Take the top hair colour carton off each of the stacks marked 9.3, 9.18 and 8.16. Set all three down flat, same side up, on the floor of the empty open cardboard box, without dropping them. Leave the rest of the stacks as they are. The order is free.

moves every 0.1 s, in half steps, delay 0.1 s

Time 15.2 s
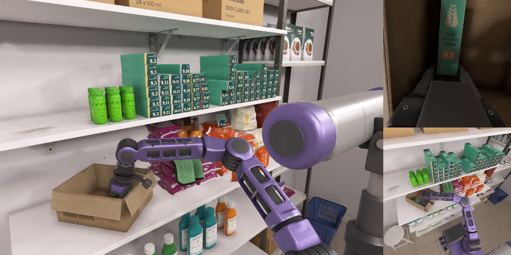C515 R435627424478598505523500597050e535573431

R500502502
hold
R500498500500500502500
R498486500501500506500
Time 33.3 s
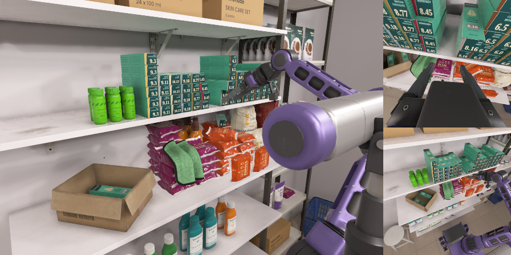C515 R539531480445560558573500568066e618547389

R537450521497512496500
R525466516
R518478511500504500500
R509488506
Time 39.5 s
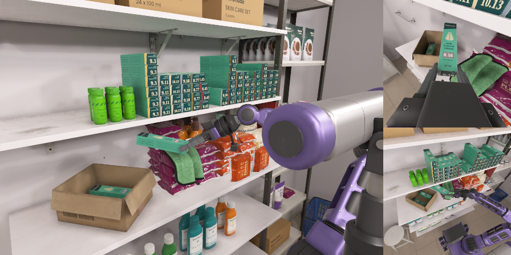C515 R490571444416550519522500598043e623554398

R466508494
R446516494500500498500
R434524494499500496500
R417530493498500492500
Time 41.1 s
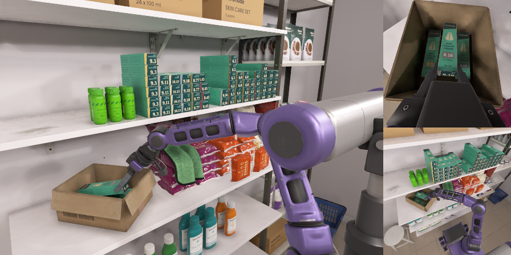C515 R433610440441579514523500597043e554546412

R508536498496500478500
R516534497493500473500
R516538497492500469500
R513536495492500469500
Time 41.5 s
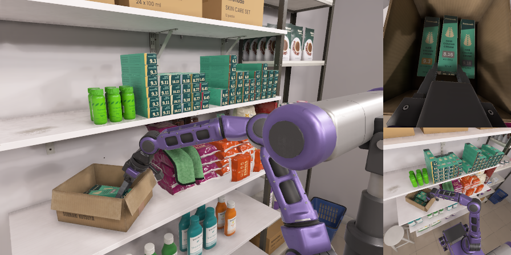C515 R434617439453588511523500597043e548549414

R513534495492498469500
R511532496492498471500
R509528496493500475500
R507524497496500480500
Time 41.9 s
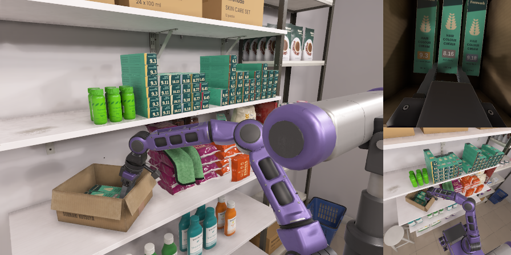C515 R437623439471596507523500597043e539554416

R506522499497498486500
R504516499
R504510499497500494500
R502506500497500494500
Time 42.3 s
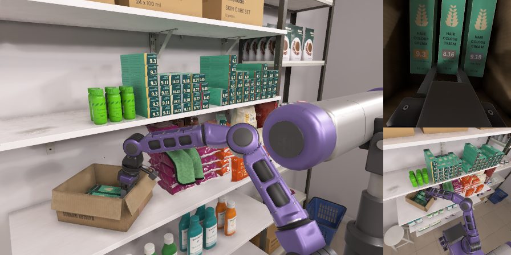C515 R437626439477597506523499597043e537556416

hold
R502506500497500496510
R502506500497500494507
hold
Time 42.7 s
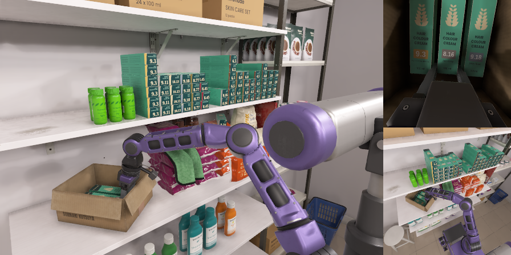C515 R438627439478597505523500597053e536556416

R500498498
R500496498500500500500
R498492500501500504500
R496488501502500508500
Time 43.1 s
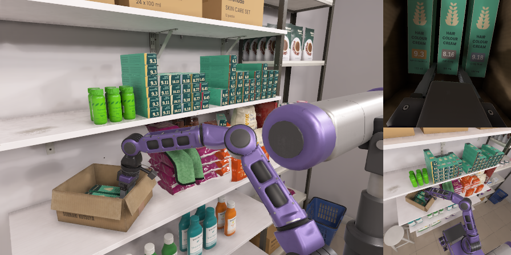C515 R438626439479598505523500597050e536556416

R492484502503500514500
R490482502503500518500
R491480504504500520500
R491480504506500523500
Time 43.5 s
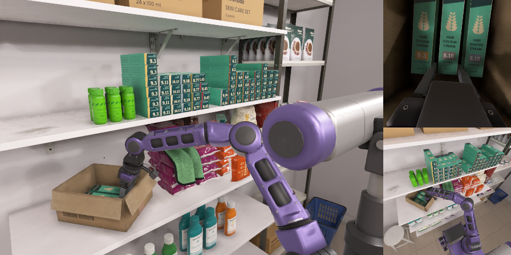C515 R436623439469595507523500597050e541553415

R492476502507500525500
R494468501505500528500e546478493
R500458500506500529500
R512448498506502531500
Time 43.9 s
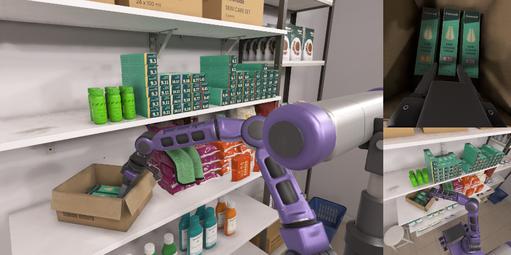C515 R434617439451586511522500597050e552547413

R531434492506502529500
R553428490505500524500
R563426488503500516500
R562428486502500510500e580478458
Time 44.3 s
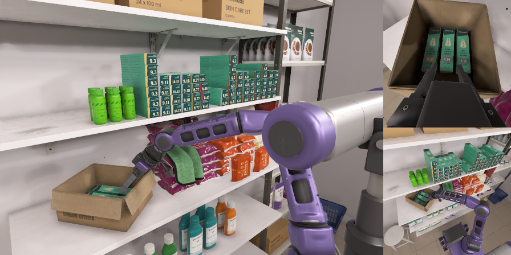C515 R443602437435574516523500597050e569538402

R561430486502498510530e578488469
R561432488502498510500e579496475
R555438488502498508500e570502485
R547448489501500506500e560506493
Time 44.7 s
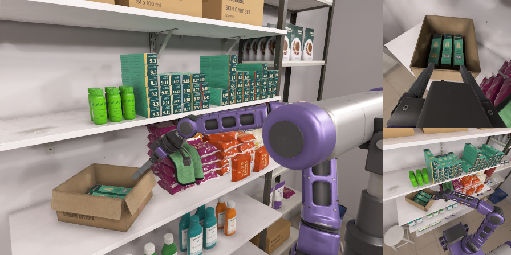C515 R456587434429569517523499597079e586537395

R537460493499500504500e544508498
R526470495
R514482497
R506492499
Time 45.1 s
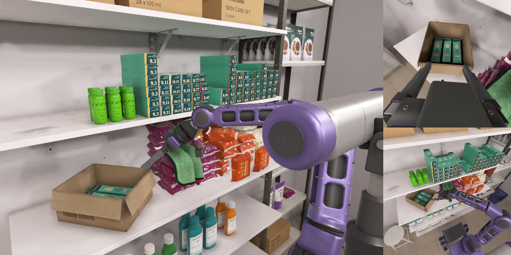C515 R463579433428567517523500597080e593538394

hold
hold
hold
hold
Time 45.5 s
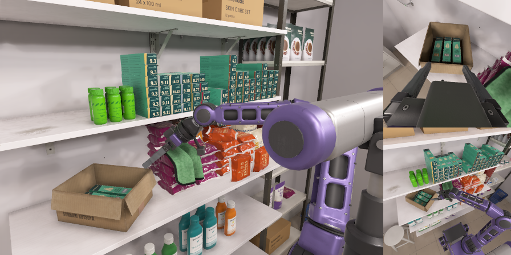C515 R463579433428567517523500597080e593538395

hold
hold
hold
hold
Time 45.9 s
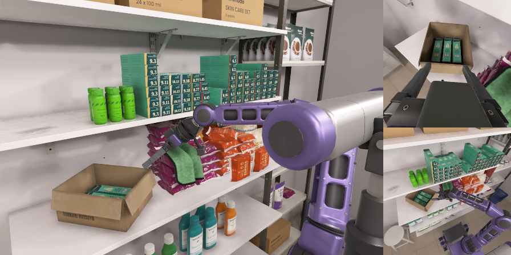C515 R464579433428567517523500597080e593538395

hold
hold
hold
hold
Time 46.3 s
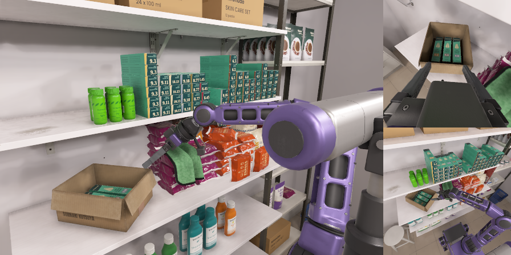C515 R464579433428567517523500597080e593538395

done
